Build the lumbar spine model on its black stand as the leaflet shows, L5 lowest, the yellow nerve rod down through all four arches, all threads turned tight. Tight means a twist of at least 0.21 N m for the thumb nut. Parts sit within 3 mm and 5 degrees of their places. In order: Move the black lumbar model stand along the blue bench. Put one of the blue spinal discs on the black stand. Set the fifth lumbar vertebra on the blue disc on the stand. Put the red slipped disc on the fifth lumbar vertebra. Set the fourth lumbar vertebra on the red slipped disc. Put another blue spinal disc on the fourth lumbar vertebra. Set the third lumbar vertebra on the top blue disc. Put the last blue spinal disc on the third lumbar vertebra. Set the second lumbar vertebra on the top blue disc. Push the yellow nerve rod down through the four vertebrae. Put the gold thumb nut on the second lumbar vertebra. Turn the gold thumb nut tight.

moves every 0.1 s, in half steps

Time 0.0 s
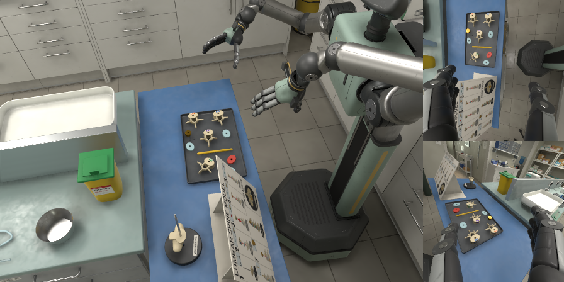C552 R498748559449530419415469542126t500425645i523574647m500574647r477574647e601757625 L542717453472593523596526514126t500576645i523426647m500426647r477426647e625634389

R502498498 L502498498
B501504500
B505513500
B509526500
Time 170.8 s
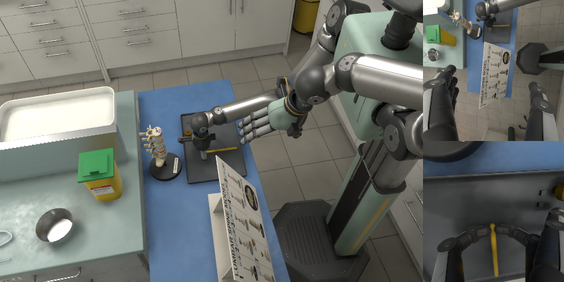C552 R475814481499599512486488598004t500487629i523598633m500508631r477601630e563748500 L529681398472593523596526514126t500576645i523426647m500426647r477426647e612597335

Rt500504498i500496503m500494497r500494505
Ri500498502m500495498r500494505
Ri500499500r500494505
Rr500493505
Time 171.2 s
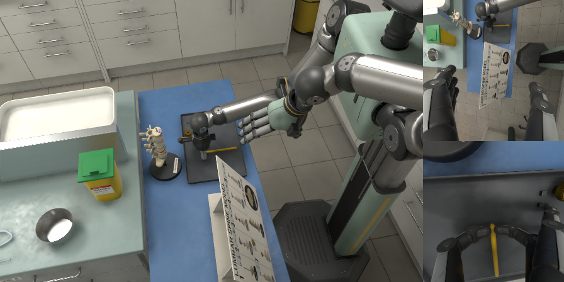C552 R475814481499599512486488598003t500487629i523592638m500508631r477594636e563748500 L529681398472593523596526514126t500576645i523426647m500426647r477426647e612597335

Rt500505498i500499501m500493497r500496503
R502496500t500506497i500494504m500491495
R502492500m500490495r500498501
R502488500498500502500t500506496i500498501m500490494r500499501
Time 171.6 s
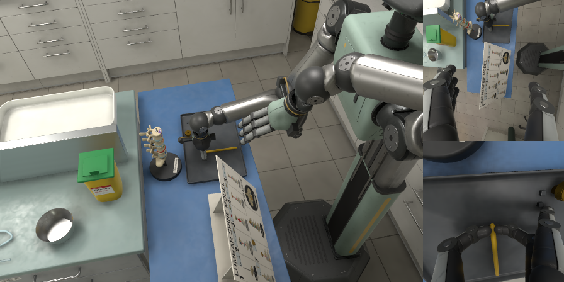C552 R475814481499599512486488598003t500487629i523585642m500508631r477590639e563748500 L529681398472593523596526514126t500576645i523426647m500426647r477426647e612597335

R502480502497500504500r500499501
R502468502499500508500r500497502
R502456500496500515500i500505497r500499500
R502446498489498520500
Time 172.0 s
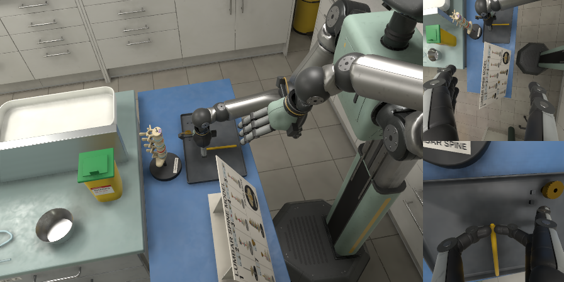C552 R475807481492599510487489599003t500487629i523585643m500508631r477586642e567750501 L529681398472593523596526514126t500576645i523426647m500426647r477426647e612597335

R502436498482498523500
R496424497481498527500
R491416493485498528500
R486406488489498529500
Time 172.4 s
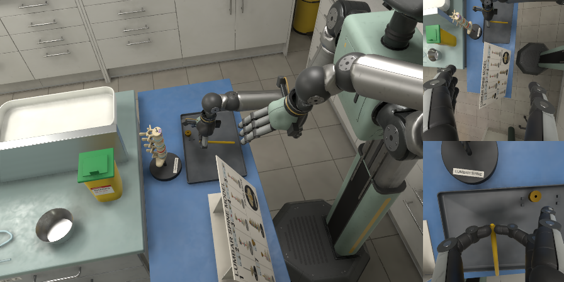C552 R474791479472596497486499599003t500487629i523588641m500508631r477584643e577753499 L529681398472593523596526514126t500576645i523426647m500426647r477426647e612597335

R484402487493498529500
R482398485495500532500
R482398485495500532500
R484398485495498532500
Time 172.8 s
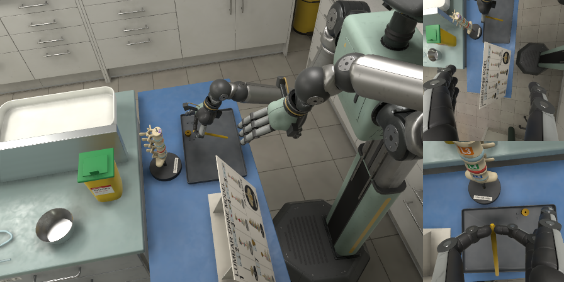C552 R469769476451587493486500599003t500487629i523588641m500508631r477584643e579754500 L529681398472593523596526514126t500576645i523426647m500426647r477426647e612597335

R484400485495498532500
R482398485495500534500
R480402485495500534500
R478400482492498535500
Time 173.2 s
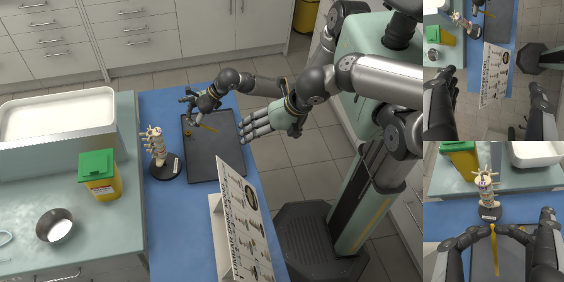C552 R465747472431572490485499599003t500487629i523588641m500508631r477584643e576753506 L529681398472593523596526514126t500576645i523426647m500426647r477426647e612597335

R478400482492498537500
R480402483494500538500e456474584
R478402482494500538500e440456608
R477408482494498538500
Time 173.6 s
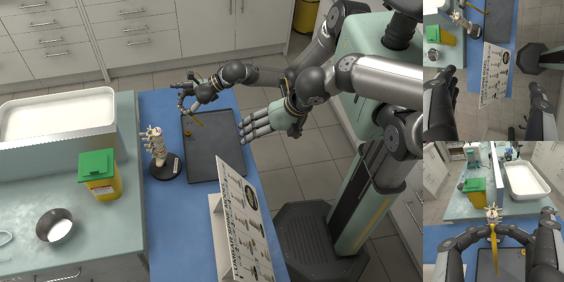C552 R460724468414550487485500599003t500487629i523588641m500508631r477584643e566747524 L529681398472593523596526514126t500576645i523426647m500426647r477426647e612597335

R471418477492498537500
R463442468492498539500e433432562
R454466458492498539500e449458512
R449488453494498536500e463486476
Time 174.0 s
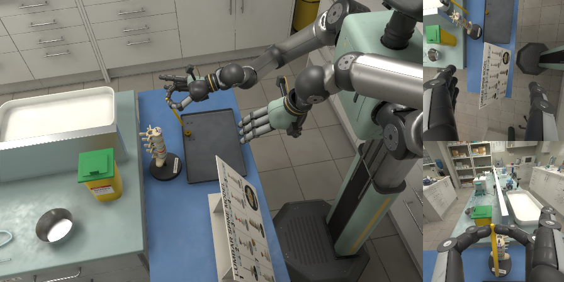C552 R451711461404523484483501599003t500488629i523588641m500508631r477584643e552733537 L529681399472593523596526514126t500576645i523426647m500426647r477426647e612597335

R447500453495500534500e474500459
R458504461496500528500e482506461
R474502476497500520500
R489500490
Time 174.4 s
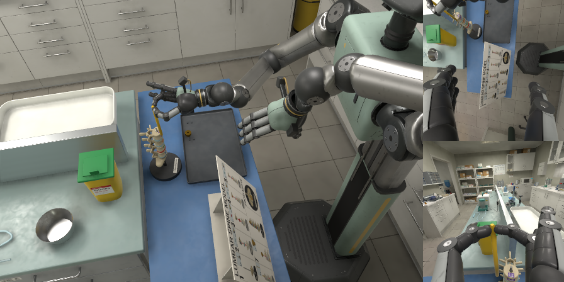C552 R441711453401503483483500599003t500488629i523588641m500508631r477584643e548733530 L529681398472593523596526514126t500576645i523426647m500426647r477426647e612597335

hold
hold
hold
R497498506
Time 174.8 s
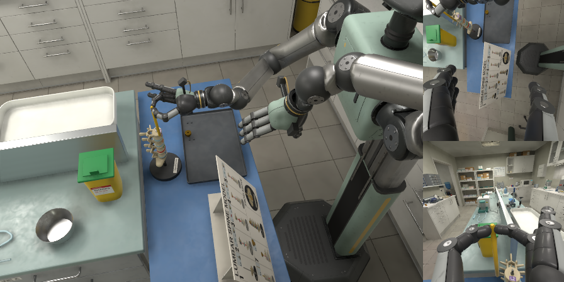C552 R441711453401502483483500599003t500488629i523588641m500508631r477584643e548734529 L529681398472593523596526514126t500576645i523426647m500426647r477426647e612597335

R492500511500500502500
R484498522
R477500529498500502500
R472498534
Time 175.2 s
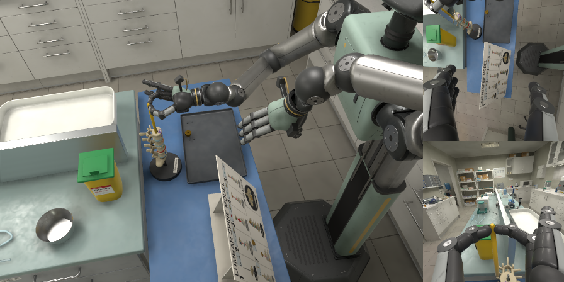C552 R437711456401501483483501599003t500488629i523588641m500508631r477584643e548733532 L529681398472593523596526514126t500576645i523426647m500426647r477426647e612597335

R472500534500500502500
R475502528
R482510522498498502500e498492512
R492516515e501496508
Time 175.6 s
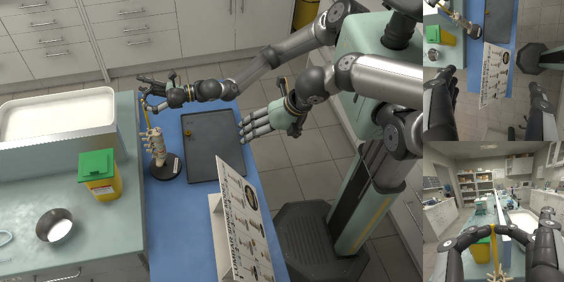C552 R431712462402500483483501598003t500488629i523588641m500508631r477584643e548731535 L529681398472593523596526514126t500576645i523426647m500426647r477426647e612597335

R499520506e502502500
R502522500e503504496
R502520500
R502522500
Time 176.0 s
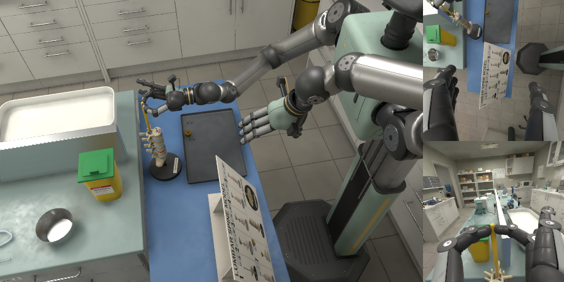C552 R430717463402499482482501598003t500488629i523588641m500508631r477584643e549732535 L529681398472593523596526514126t500576645i523426647m500426647r477426647e612597335

R504526501
R504532501
R504538501
R504540501
